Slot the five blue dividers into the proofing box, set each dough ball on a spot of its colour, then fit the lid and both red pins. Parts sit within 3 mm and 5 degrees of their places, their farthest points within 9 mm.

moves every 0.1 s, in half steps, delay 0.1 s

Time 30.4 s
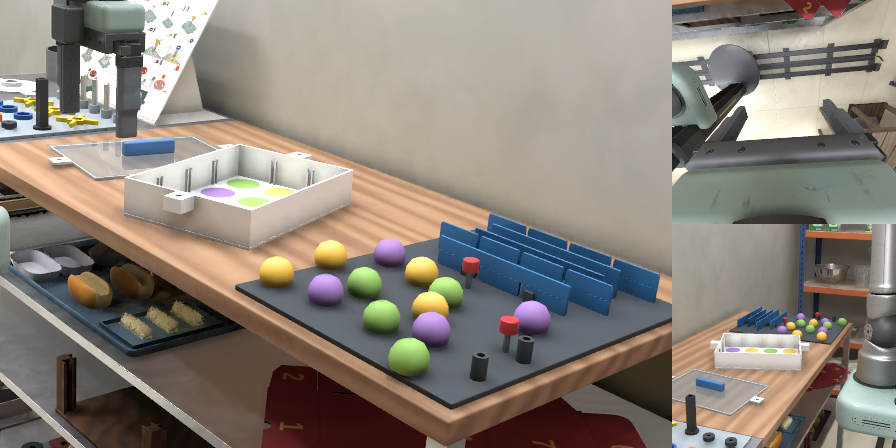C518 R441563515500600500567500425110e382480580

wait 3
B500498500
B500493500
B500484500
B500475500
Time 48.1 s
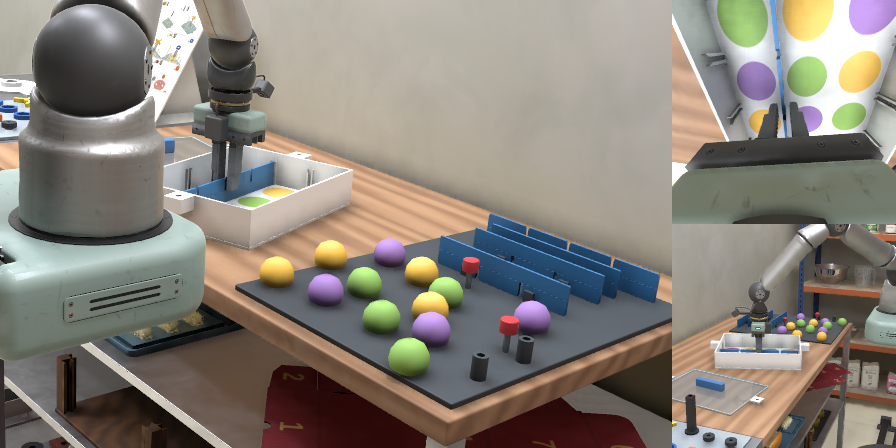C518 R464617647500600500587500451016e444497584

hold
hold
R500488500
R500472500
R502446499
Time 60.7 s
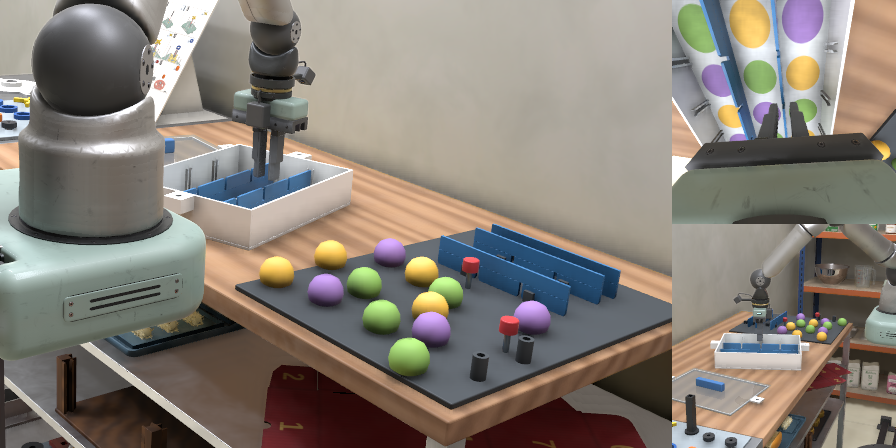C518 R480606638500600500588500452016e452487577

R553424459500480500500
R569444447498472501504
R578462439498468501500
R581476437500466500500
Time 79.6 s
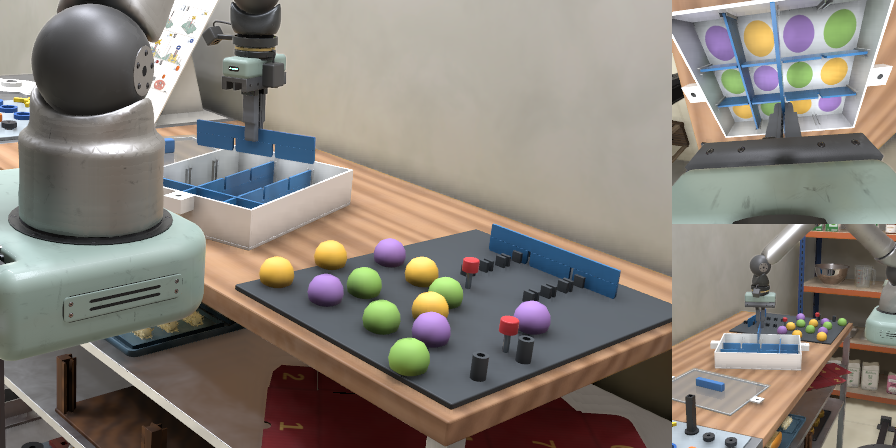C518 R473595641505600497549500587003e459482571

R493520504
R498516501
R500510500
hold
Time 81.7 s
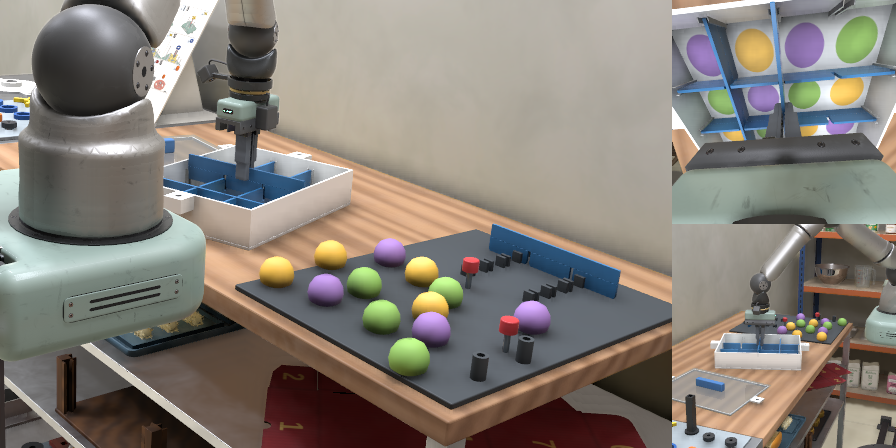C518 R472612642500600500549500587003e462490577

R500528500
R502524499
R502516499
R502508499
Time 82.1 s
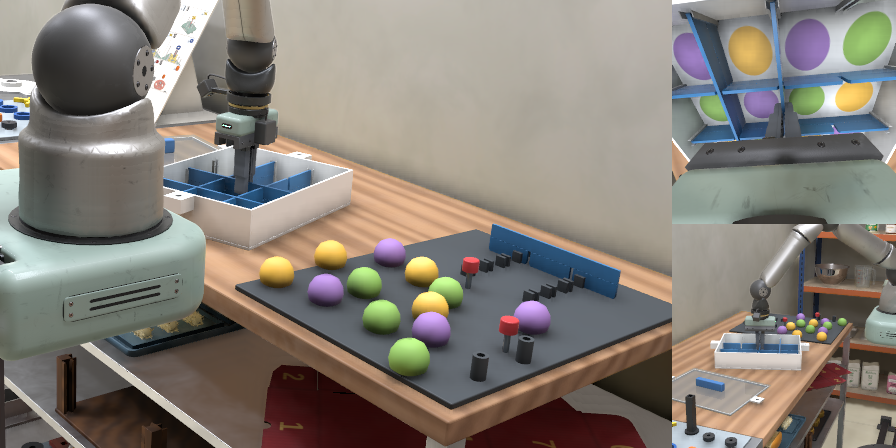C518 R472617642500600500549500587003e462494579

hold
hold
R500504500500500500513
hold
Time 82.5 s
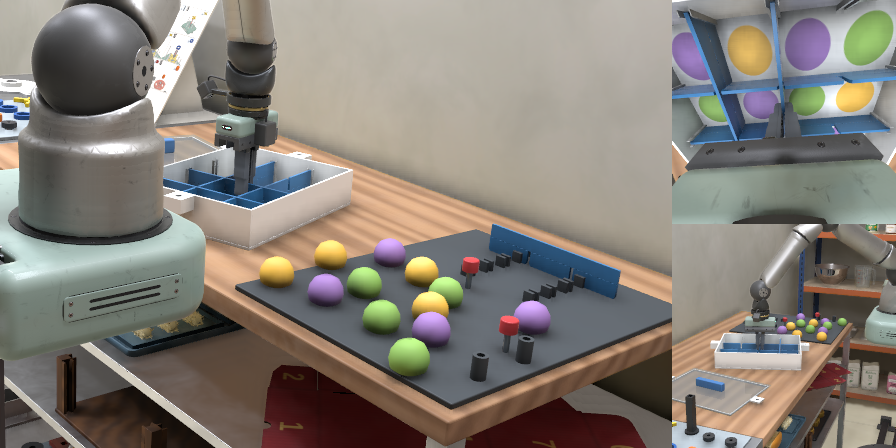C518 R472617642500600500549500587005e462494580

hold
hold
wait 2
R500488500
R500470500
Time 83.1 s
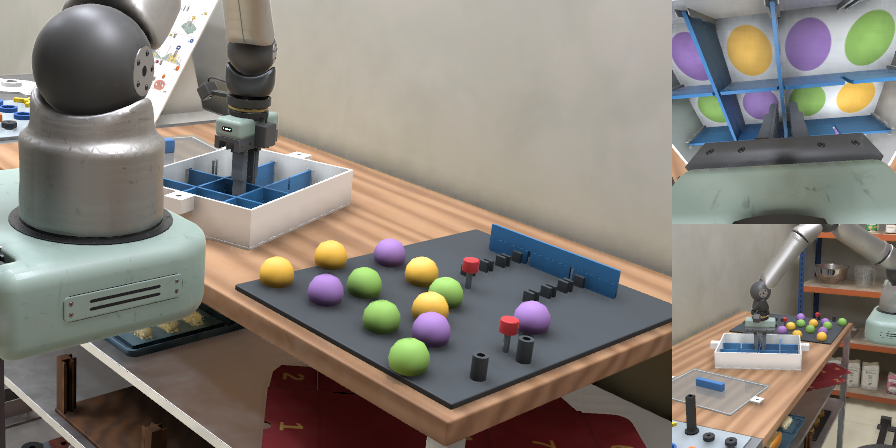C518 R472618642500600500549500587016e462494580

R502444499
R506422499
R523410491500502500500
R540408481
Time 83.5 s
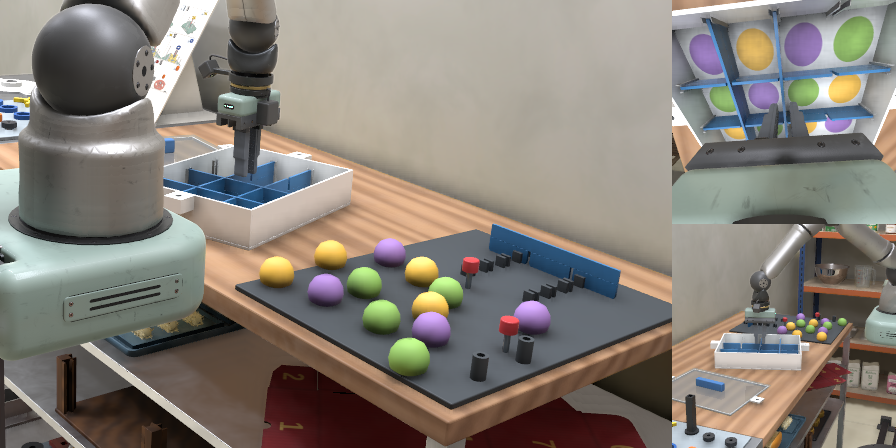C518 R472606642500600500549500587016e462488575

R564422471500504500500
R582442462500508500504
R594464458498508501500
R599478455498508501500e533488473
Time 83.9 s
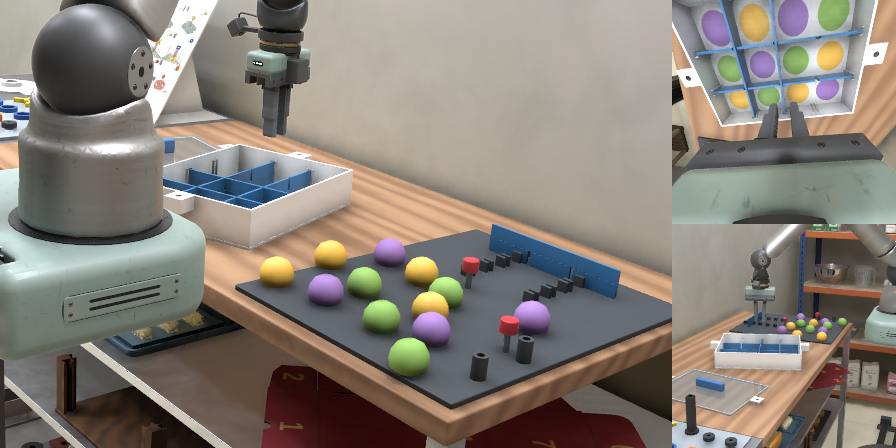C518 R485589636500600501552499585020e466478565

R602488456500508500500e533494478
R602496456499508498500e541500478
R603500455499510498500e544504481
R602500456500510500500
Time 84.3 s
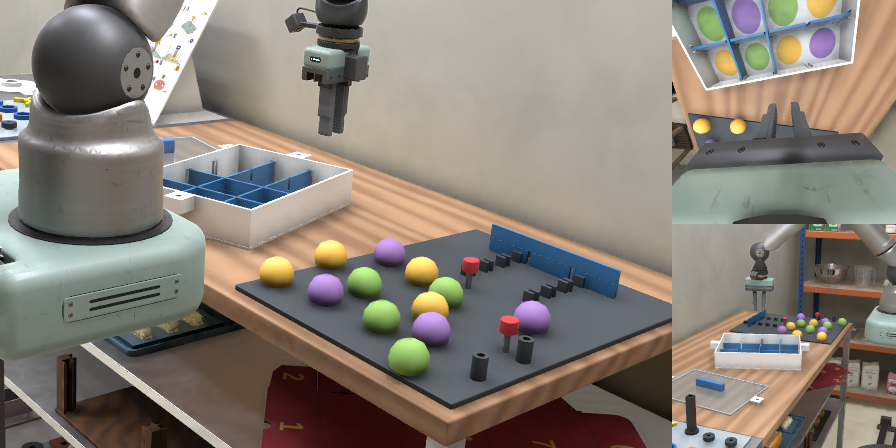C518 R507586626500600500557500582020e475476559

R601500454500508500500
R601500454500508500500
R602500456500508500500
R602500456500508500500
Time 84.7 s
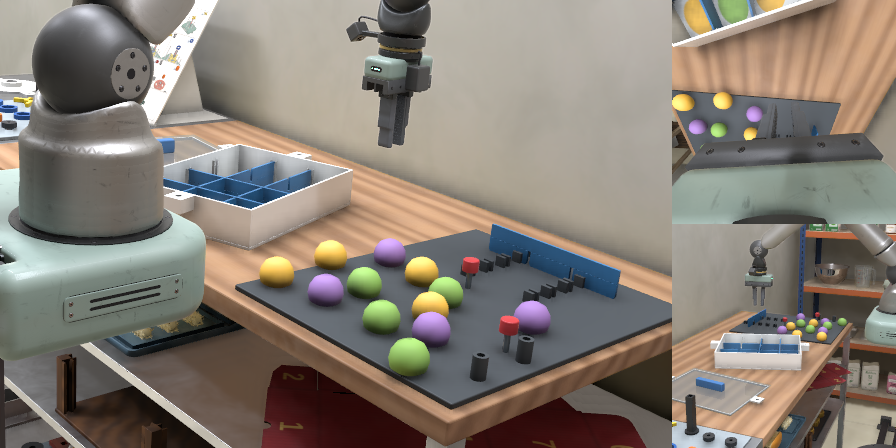C518 R530586616500600500563500578020e485478555

R603500455500510500500
R603500455500510500500
R602502453499508498500
R601502454499508498500
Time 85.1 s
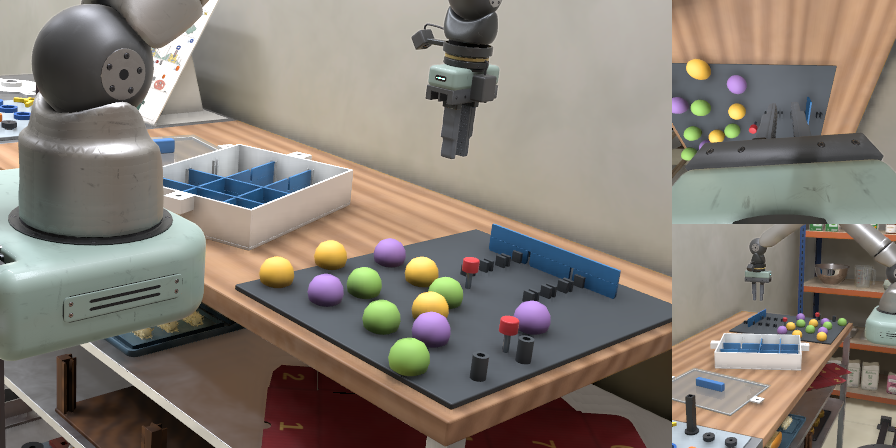C518 R552586607499600500568500573020e496483551

R602502456502508499500
R600506457502508499500
R590512460500508500500
R576516467500506500500e539550495
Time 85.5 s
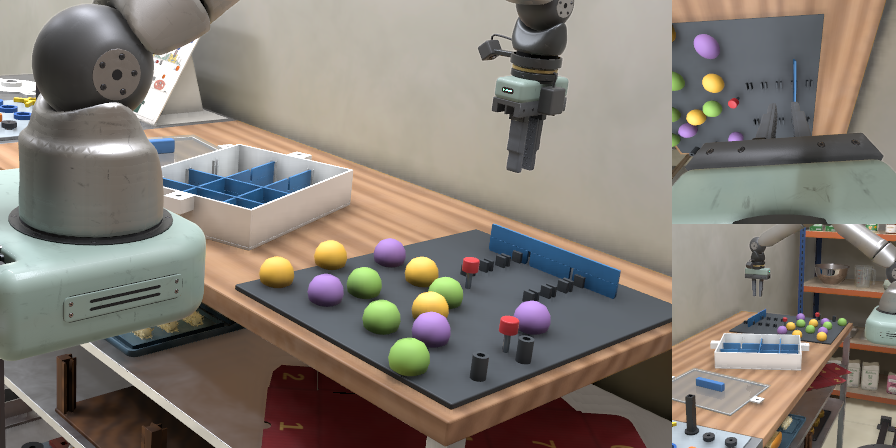C518 R575587596500600500572500569020e508492547

R551520476
R526522489499502498500
R510520497
R503518501
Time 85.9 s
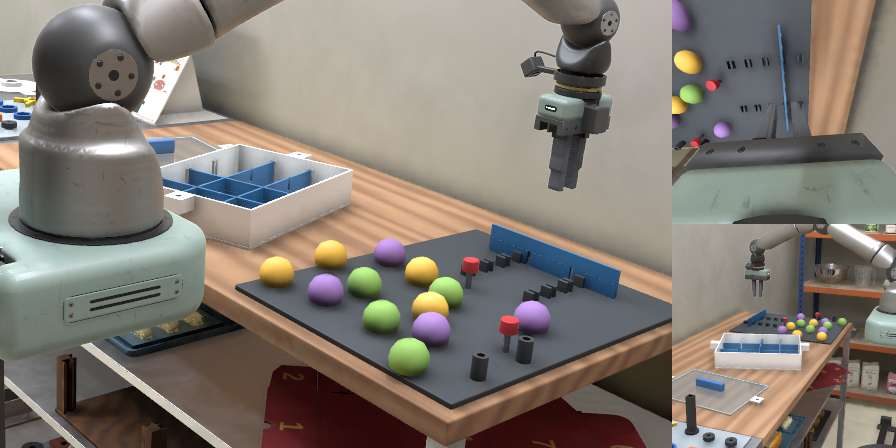C518 R587591591500600500574500567020e514501547

R500510500
hold
hold
hold
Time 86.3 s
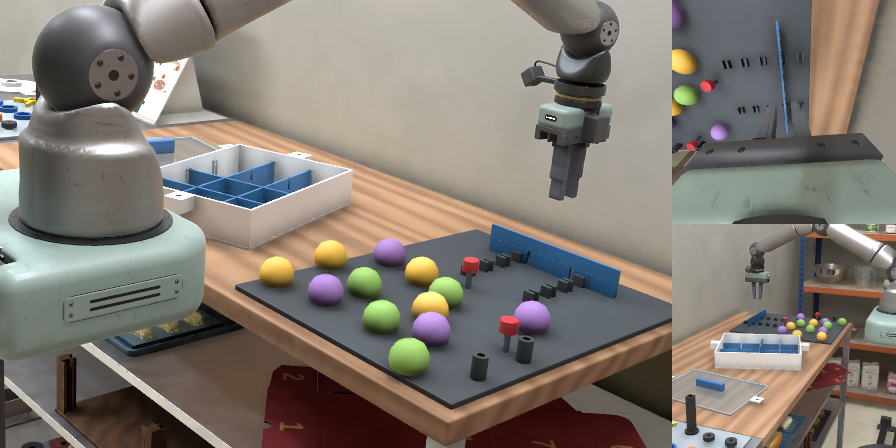C518 R587593591500600500575500567020e515502547

hold
R500512500
R498524501
R498544501
R498558501
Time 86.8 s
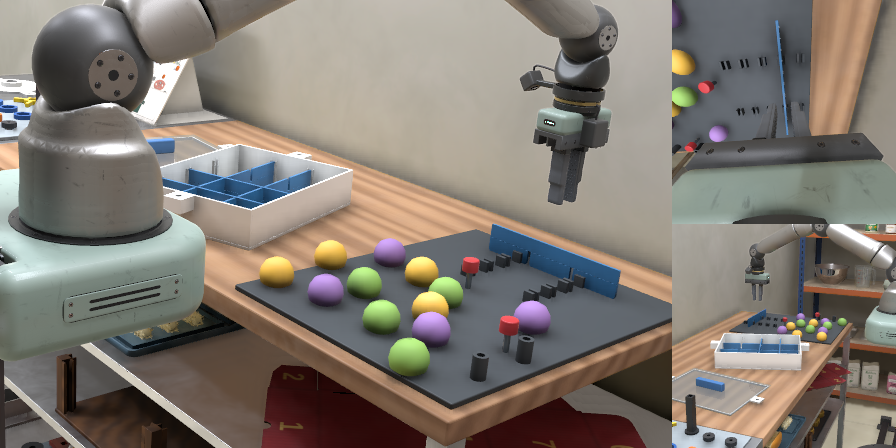C518 R587596591500600500575500567020e515503547

R498560501
R498554501
R500548500
R500544500
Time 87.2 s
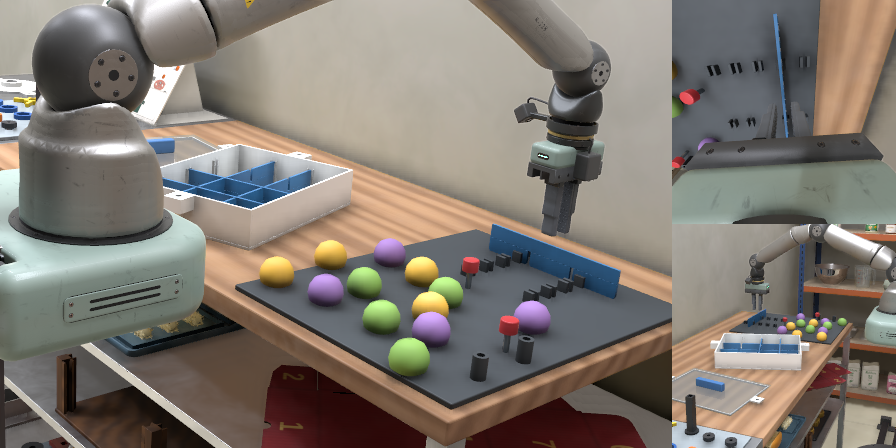C518 R586608591500600499574500567020e518509549

R500534500
R500526500
R500514500
hold
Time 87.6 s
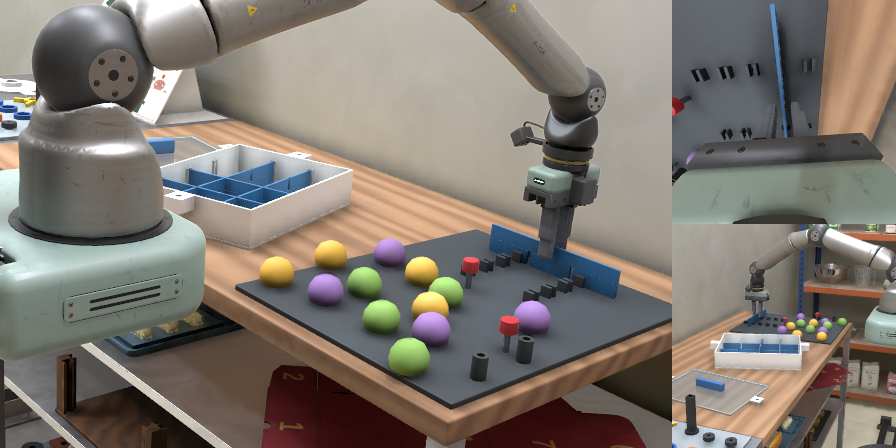C518 R586616591500600500574500567020e519514549

hold
R500500500500500500480
hold
hold
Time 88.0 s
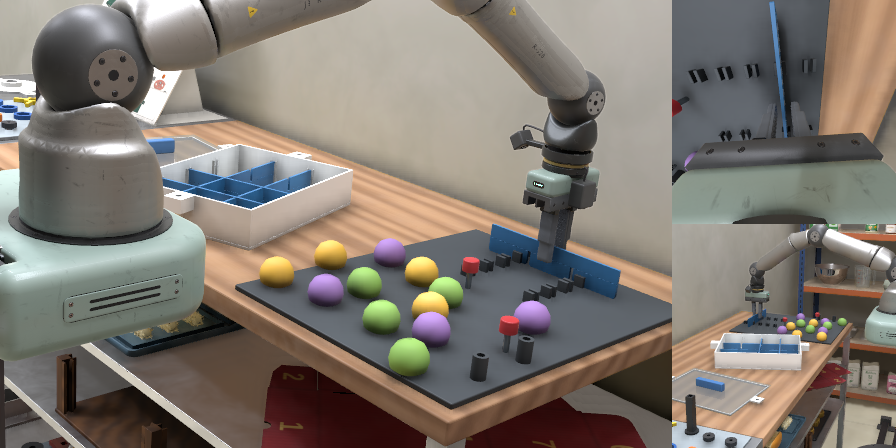C518 R586617591500600500574500567006e519514550

hold
hold
hold
R500486500
R500470500
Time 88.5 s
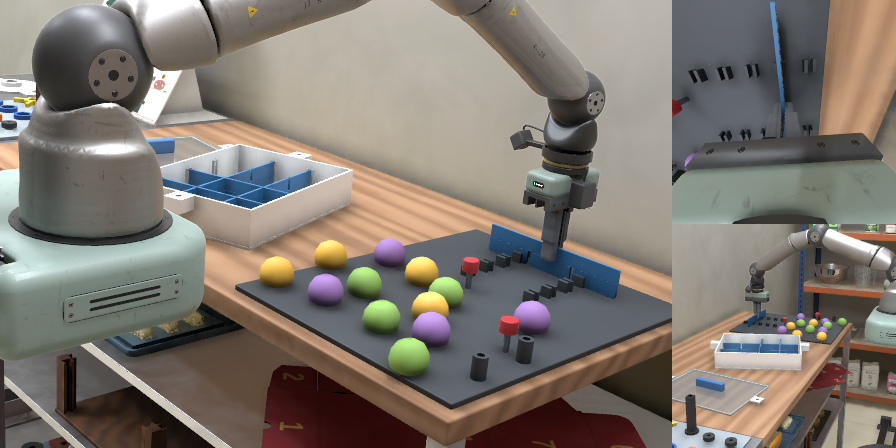C518 R586617591500600499575500567003e519514550

R500446500
R497428502
R483422510
R465430523500496500500
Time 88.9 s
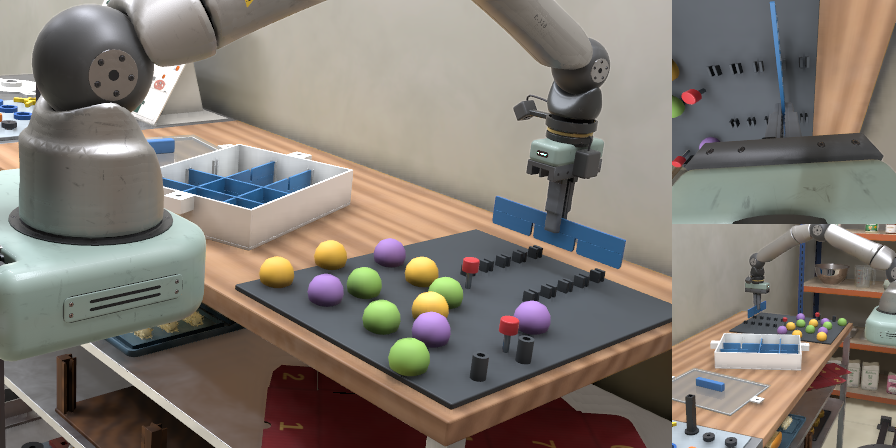C518 R586604592500600500575500567003e517507548

R442446539500494500500
R420462550500494500500
R408476557499492498500
R408486560497490499500e445464533
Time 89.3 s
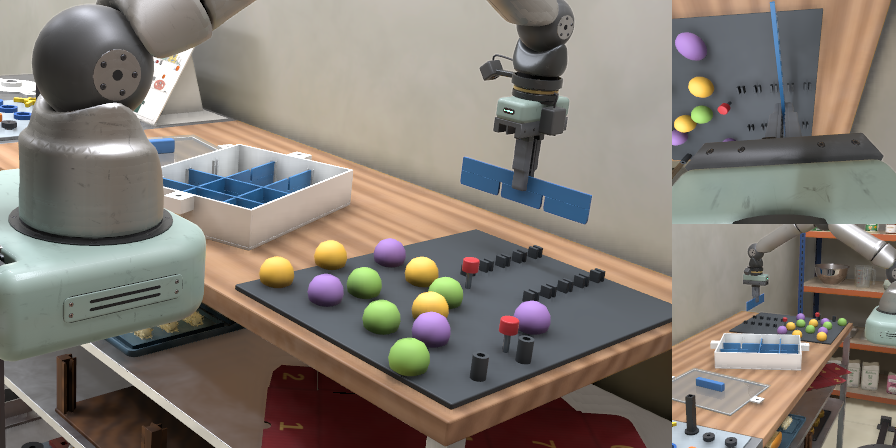C518 R571593601501600500572499570003e509496550

R408494560498492501500e448474534
R408498560500492500500
R407498558500490500500
R406500561499492498500
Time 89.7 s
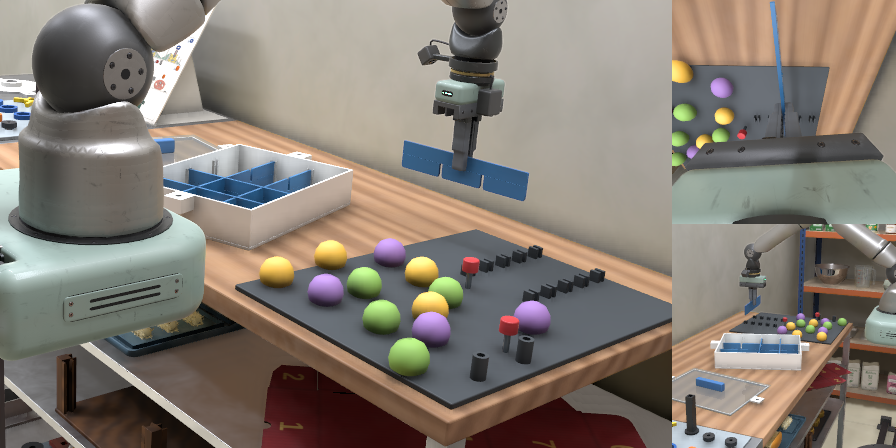C518 R551592614501600499567500575003e497489557

R406500561497492499500
R408500560498492501500
R408500560500492500500
R408500560499492498500
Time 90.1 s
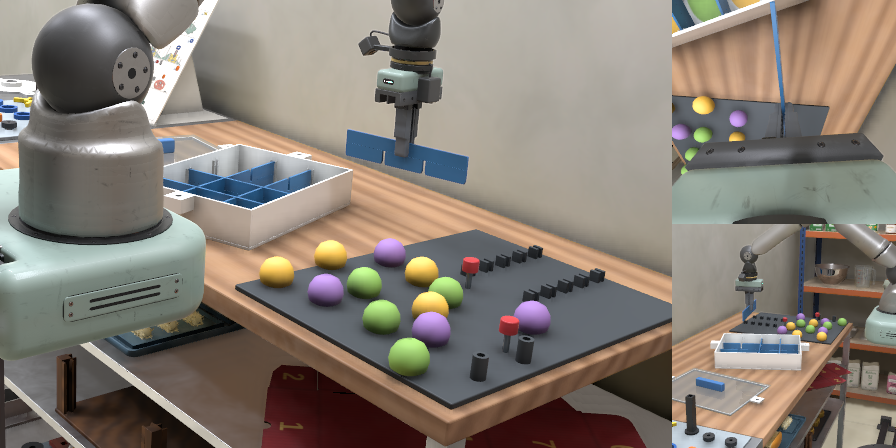C518 R530592627502600498562500578003e487487563

R405500559499490498500
R408500560500490500500
R408500560500492500500
R408502560499492498500e448514534
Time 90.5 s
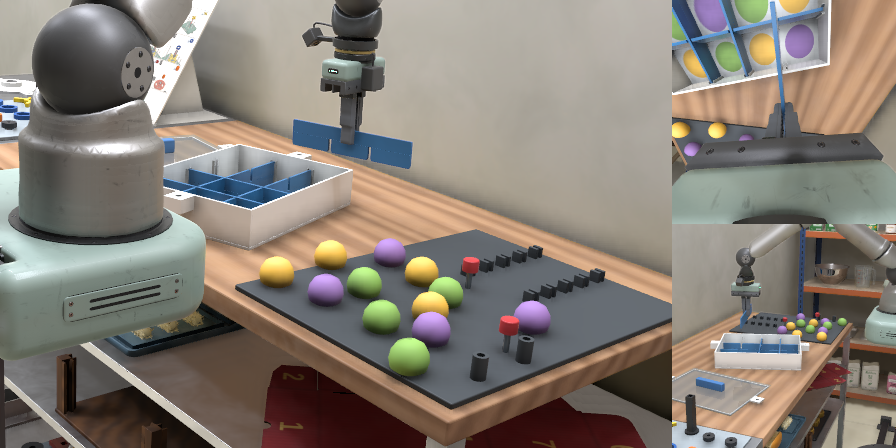C518 R510592640503600498556500583003e477487569

R408504560499492498500
R409506559500492500500
R418512554500492500500
R430514547501494497500
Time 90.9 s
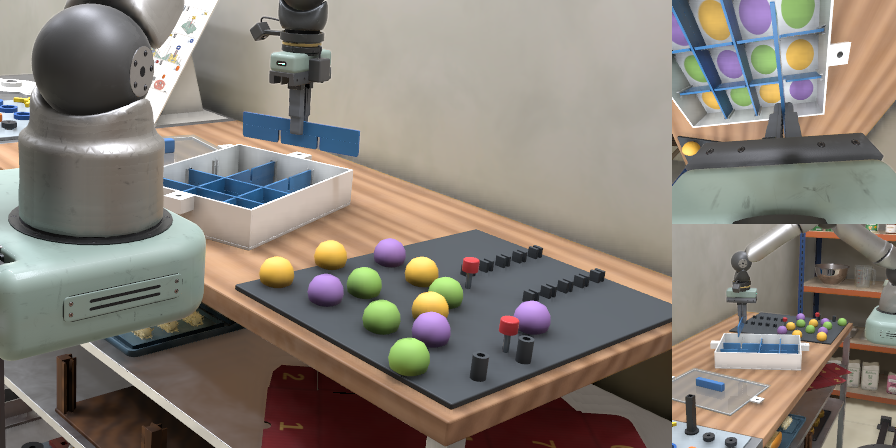C518 R490593653504600497551500586003e467491576

R452520529500496500500
R478522513500498500500
R494520506
R498516501
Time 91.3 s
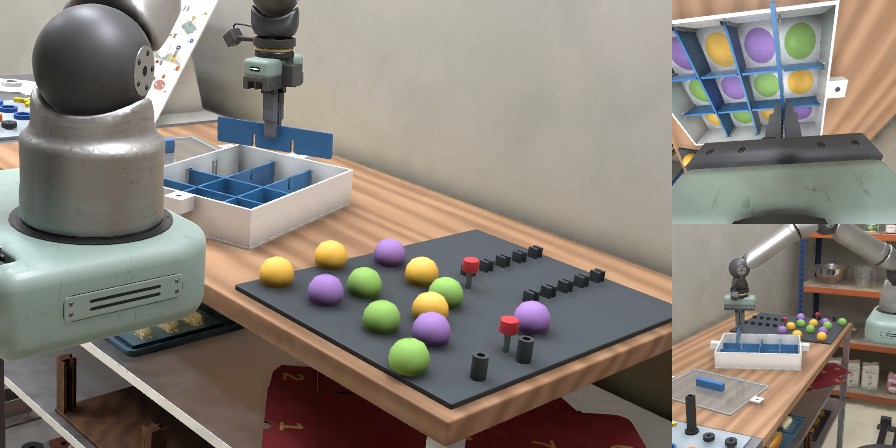C518 R481597659505600497549500587003e462497581

R500512500
hold
hold
hold
R502504499
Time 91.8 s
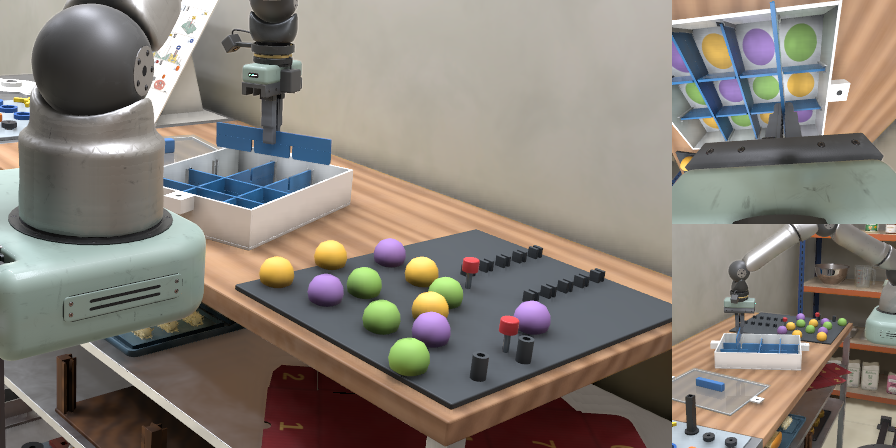C518 R481599659505600497549500587003e462498582

R502510499
R500514500
R500514500
R498516501
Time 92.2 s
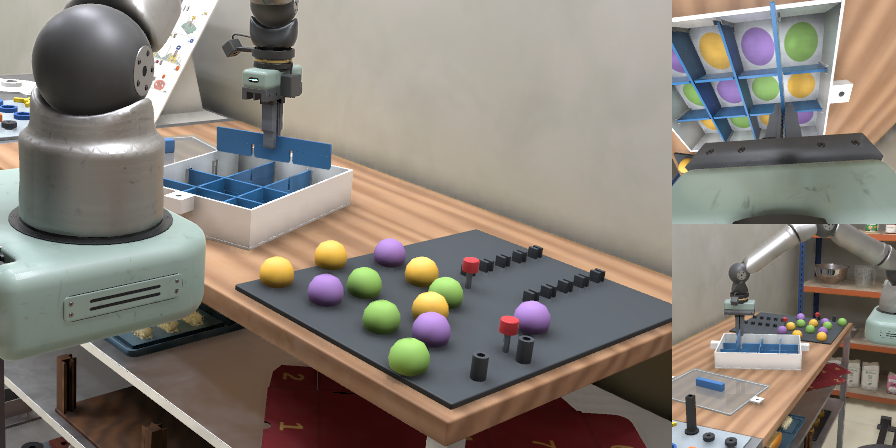C518 R481601659505600497549500587003e462499582

R497518502
R498516501502500503500
R499512498503500505500
R502514499503500505500
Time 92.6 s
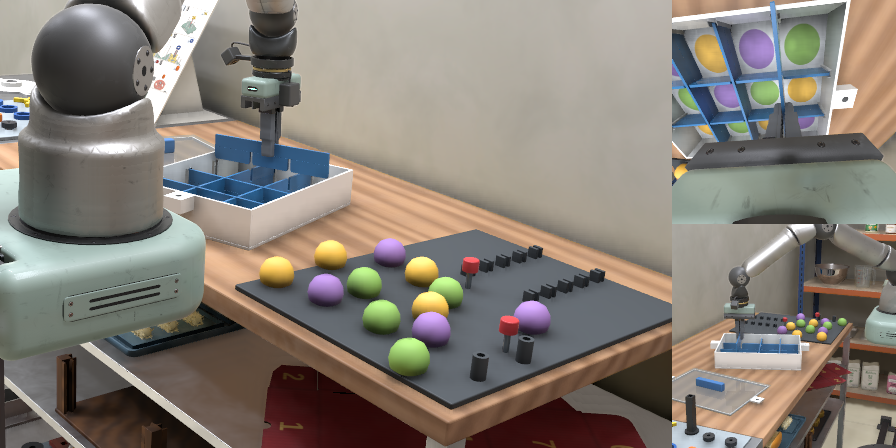C518 R481605659504600498549500587003e463501583

R502518499503500505500
R502520499
R502522499501500502500
R502528499
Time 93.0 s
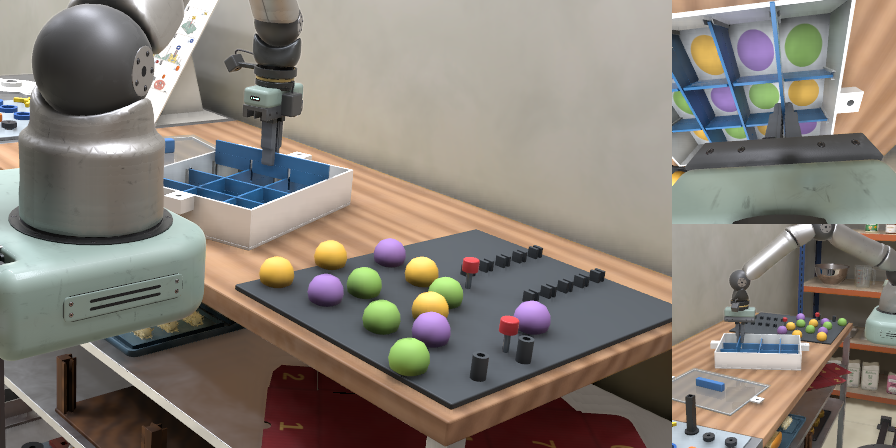C518 R481609659500600500549500587003e465502583

R502534499
R502534499
R502530499
R502524499
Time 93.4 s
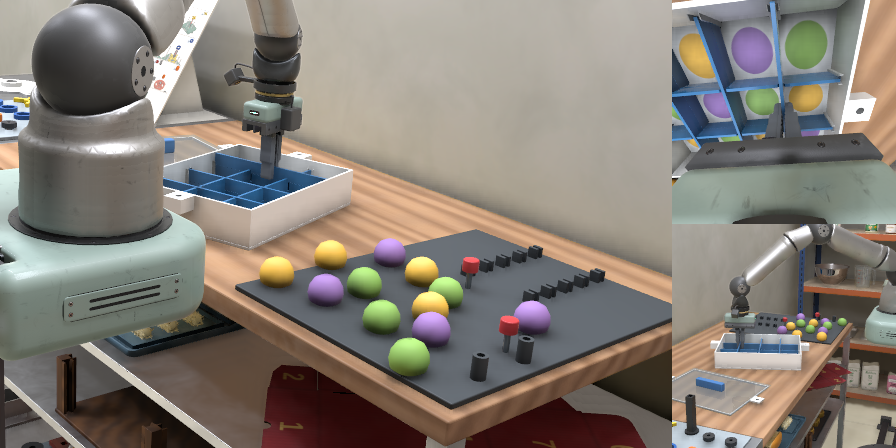C518 R481615659500600500549500587003e466505585

R502518499
hold
hold
hold
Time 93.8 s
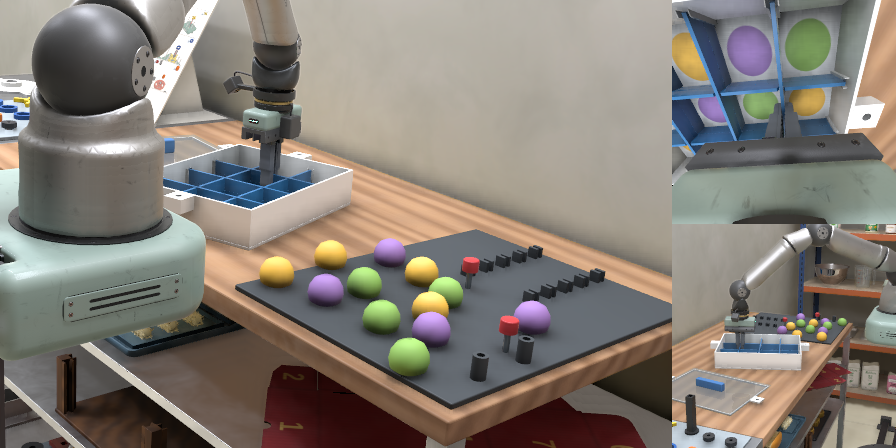C518 R481618659500600500549500587003e466507586

hold
R502502499500500500513
hold
hold
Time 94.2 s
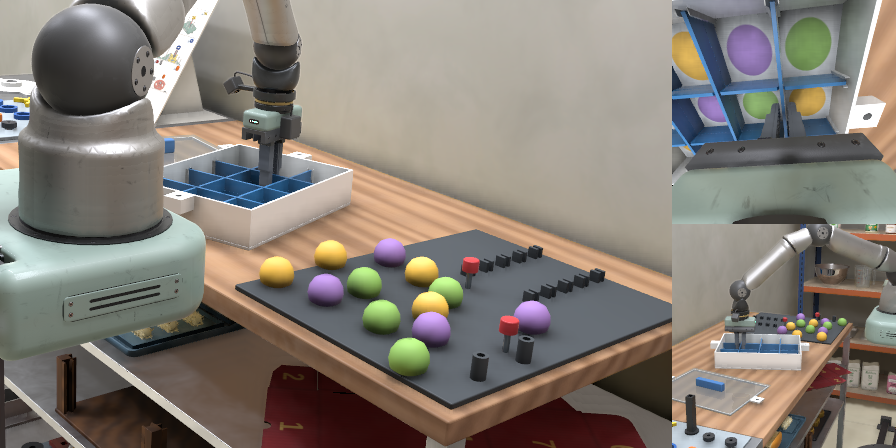C518 R481618658500600500549500587016e466507586

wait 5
R499500503
hold
hold
hold
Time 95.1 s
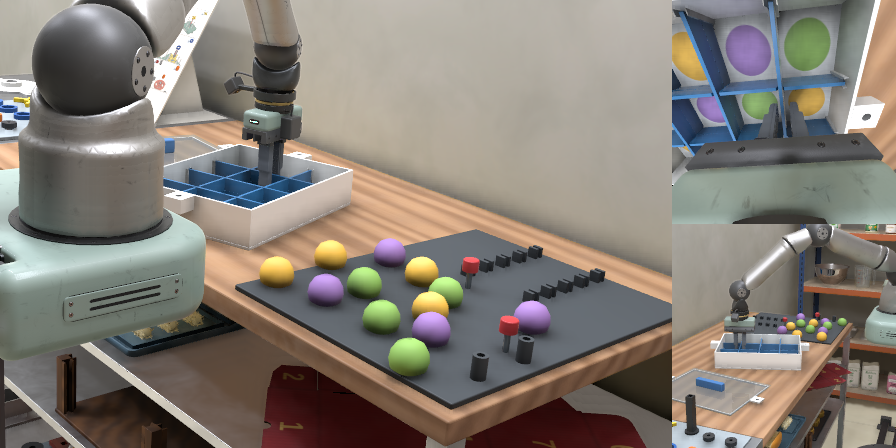C518 R481618659500600500549500587016e466508586

R499488498
R499474498
R500454500
R501440497
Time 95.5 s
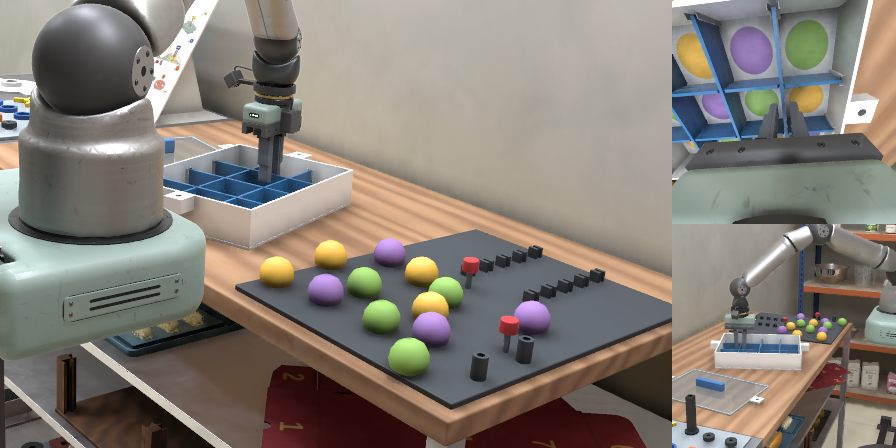C518 R481614659500600500549500587016e466506585

R507438480500506500500
R513446460500512500500
R523460433500520500500e499434459
R531472412498526501540e501432451
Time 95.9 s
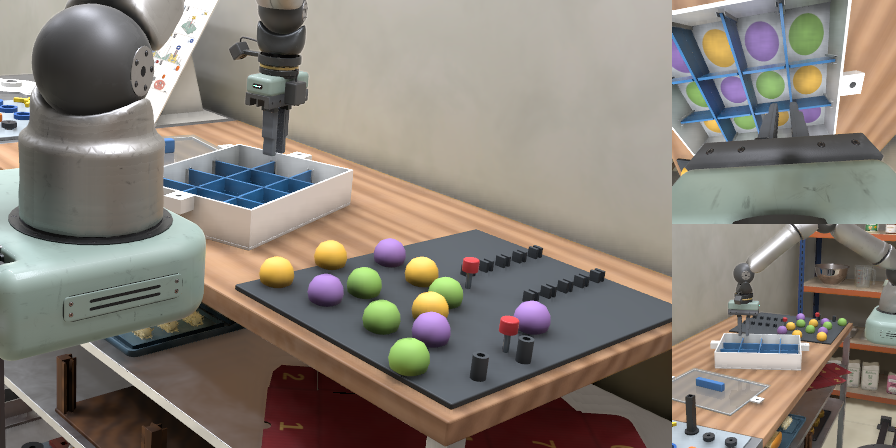C518 R483601653500600501554499584016e466495579

R534482401498528501540e506436448
R536490400500528500528e507442449
R533496399500528500500
R535498398498530501500
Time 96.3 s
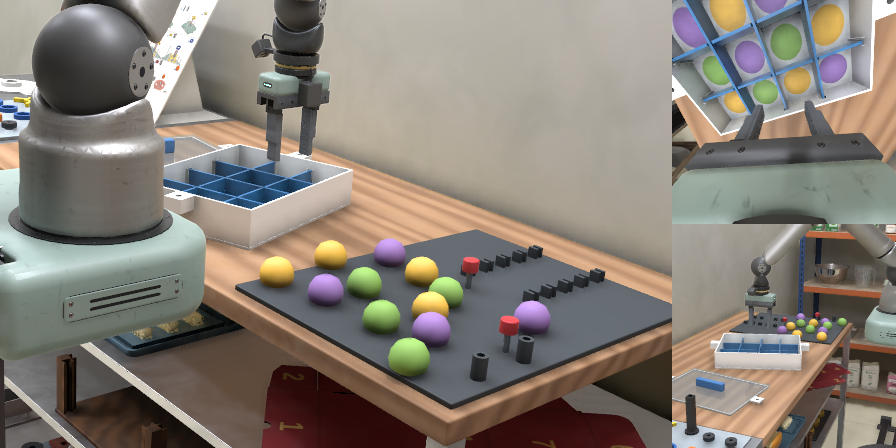C518 R490598631500600501571499571059e466481568

R536500400498530501500
R534500401500530500500
R533502399500528500500
R535506398498528501500
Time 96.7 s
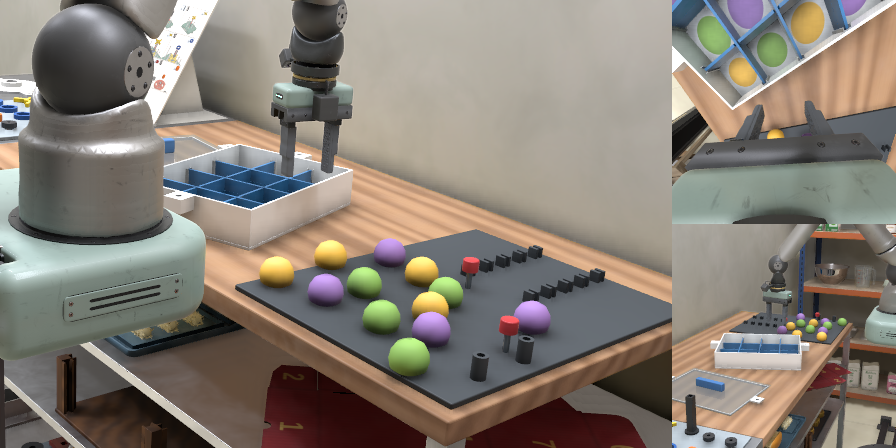C518 R498598609500600501585499553059e469472558

R536512400498528501500
R533518403499528498500
R528530418499524498500
R520538439500518500500
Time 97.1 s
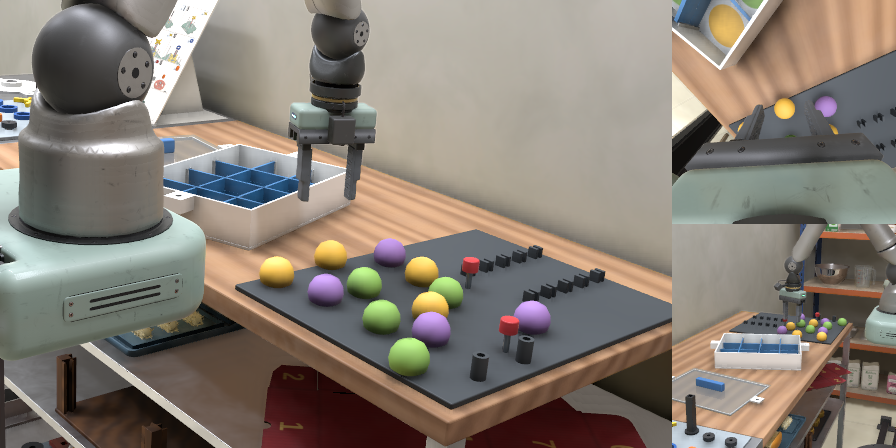C518 R505601587501600500594499534059e472467549

R512538465498510501500
R503530486
R500522500500500500500
R500516500
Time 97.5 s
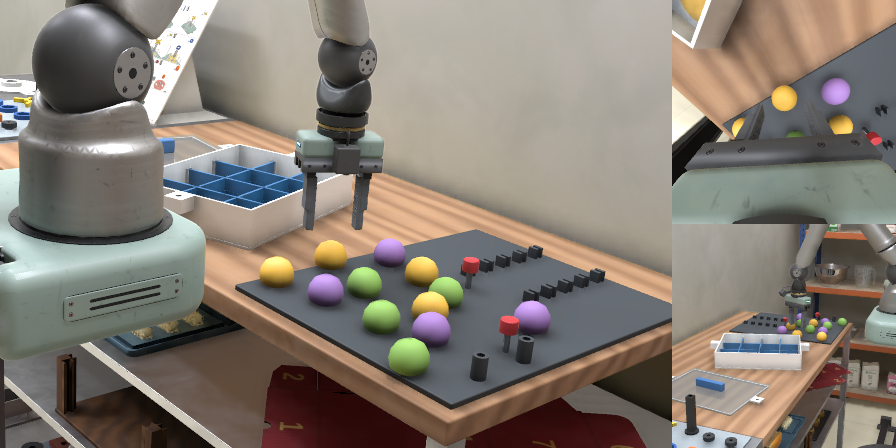C518 R507609581500600500596500527059e478470549

R500510500
R500504500
hold
hold
R502512499
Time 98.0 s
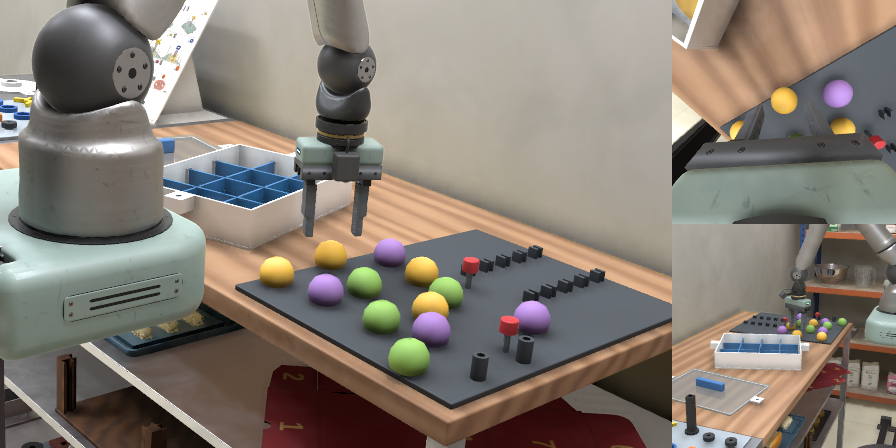C518 R507611581500600500596500527059e479471551

R501524497
R501538497
R499544498
R500536500
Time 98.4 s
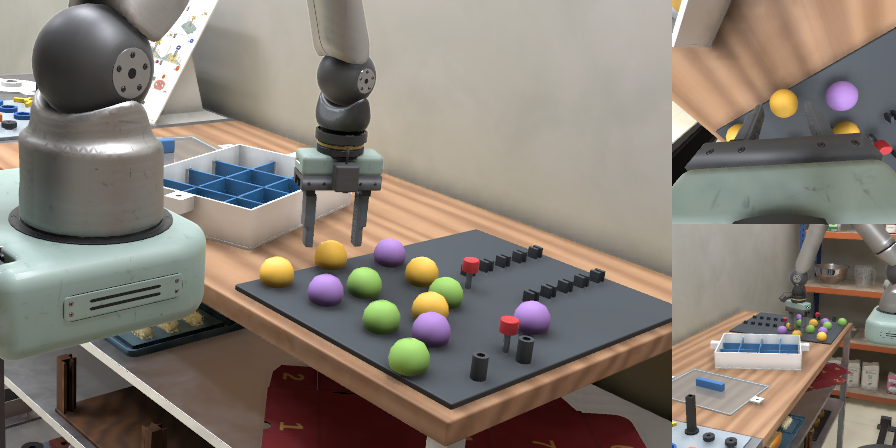C518 R507615580500600500596500527059e482474553

R500522500
hold
hold
R501500502500500500497
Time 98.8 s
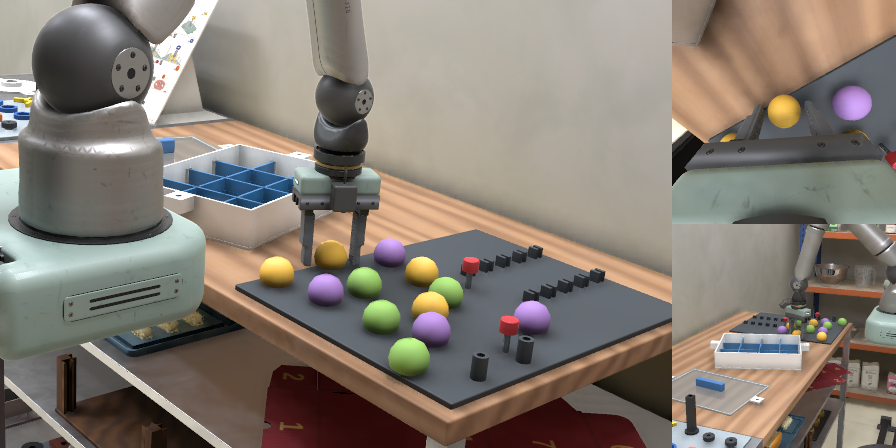C518 R507621580500600500596500527059e484478556

hold
R500500500500500500496
hold
hold
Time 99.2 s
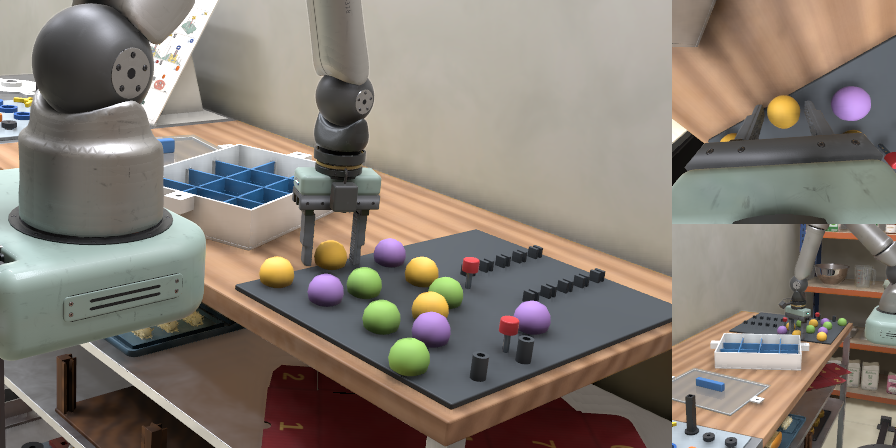C518 R507621580500600500596500527059e484478556

hold
R500500500500500500497
hold
R500500500500500500497
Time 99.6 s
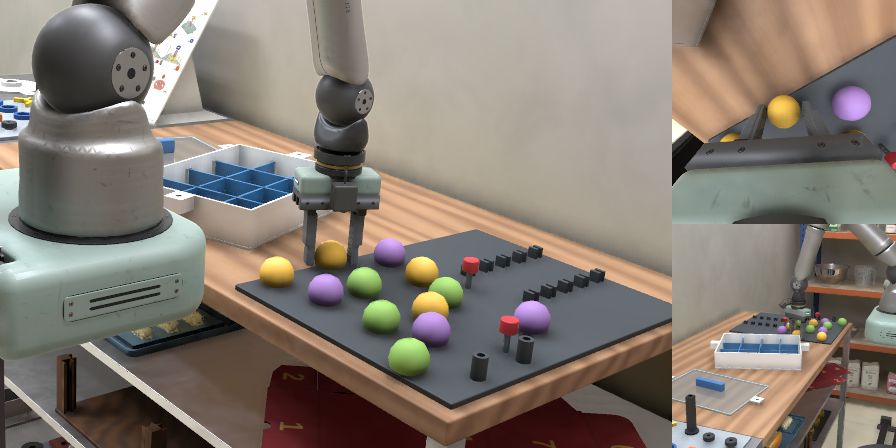C518 R507621580500600500596500527052e484478556

hold
R500500500500500500497
hold
R500500500500500500497
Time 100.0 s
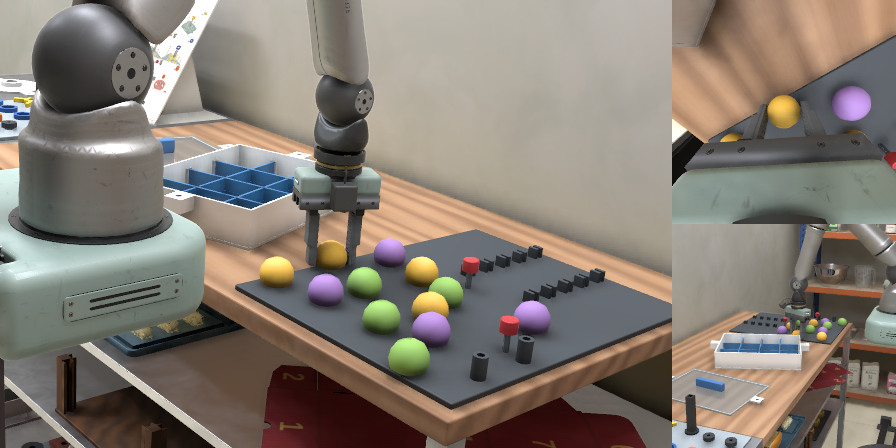C518 R507621580500600500596500528046e484478556

hold
hold
hold
R500490500500500500497
R500476500500500500496e481484492
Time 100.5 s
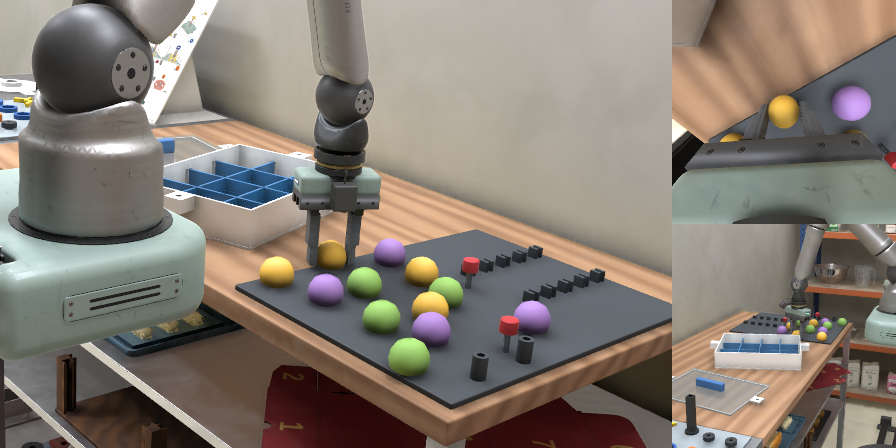C518 R507621580500600500596500528043e484478556

R500454500500500500508
R497434502500500500508
R486422511
R470424525
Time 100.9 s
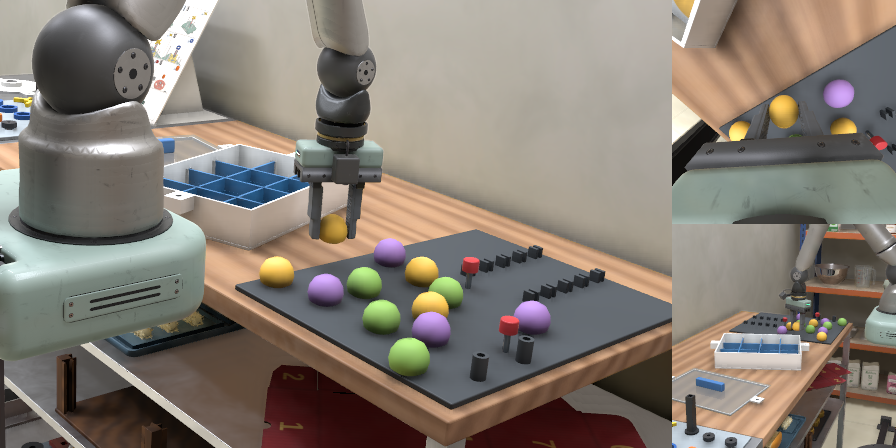C518 R507609581500600501596500527041e479472551

R453440542
R438460556
R427478565498500501508
R422492565
